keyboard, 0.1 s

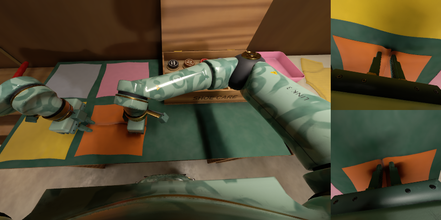R -101 423 167, -11 99 2, -1 2 -100, 17. L -309 423 167, 9 100 2, 2 -2 100, 22. Base. Head -3 60. Camera 1197, 0 87 50, 100 0 0

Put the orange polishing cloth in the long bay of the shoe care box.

R> w1 L> w1 x4
